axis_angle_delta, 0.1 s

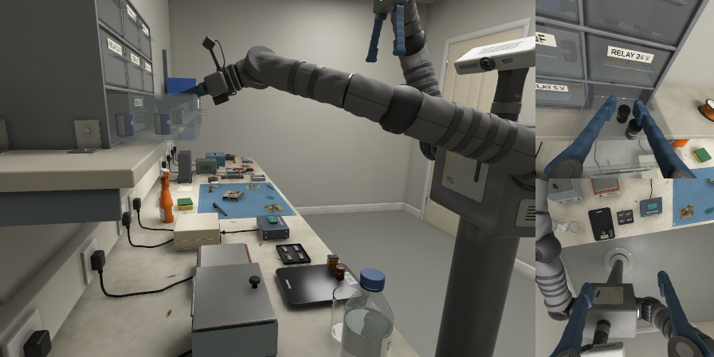R 327 -94 628, 0 0 -100, 18 -98 0, 124. L 911 45 480, 93 0 -36, 2 -100 5, 33. Camera 677 821 485, -3 -97 -24, -100 2 2

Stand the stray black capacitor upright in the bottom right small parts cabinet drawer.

left position: 0.0 0.0 0.0; gripper: 3.8
